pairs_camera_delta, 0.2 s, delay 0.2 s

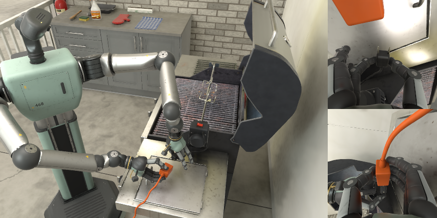R 0 283 1216, 97 25 1, -22 85 47, 24, tips 0 -21 144, 23 18 146, 0 21 146, -23 20 146. L 60 228 1319, 6 70 71, -73 -45 51, 21, tips 0 20 144, 23 -78 145, 0 -19 146, -23 -78 145. Camera 1056, -1 -79 -61

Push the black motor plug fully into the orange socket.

R: position x=+13 y=-8 z=+18 rotation rx=-1.7 ry=+2.7 rz=+2.7 grip=-15 thumb thumb_x=+0 thumb_y=+20 thumb_z=-8 index index_x=+0 index_y=-9 index_z=-3 middle middle_x=+0 middle_y=-19 middle_z=-8 ring ring_x=+0 ring_y=-14 ring_z=-5 | L: position x=-6 y=+1 z=-10 rotation rx=+0.1 ry=-9.0 rz=-5.1 grip=-14 thumb thumb_x=+0 thumb_y=-24 thumb_z=-12 index index_x=+0 index_y=+0 index_z=+0 middle middle_x=+0 middle_y=+37 middle_z=-21 ring ring_x=+0 ring_y=+0 ring_z=+0
